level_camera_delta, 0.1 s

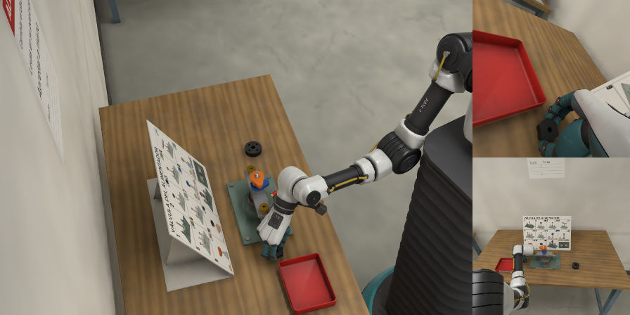R 35 1546 1020, -1 100 0, -59 0 -80, 29, tips 15 25 124, 24 69 125, 5 68 125, -10 43 55, -22 42 51. Base. Camera 1562, -4 74 67, 100 5 0

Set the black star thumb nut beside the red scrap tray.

R500501500500500500501t500498500i500502500m500502500r500500500l500500500 B500500500
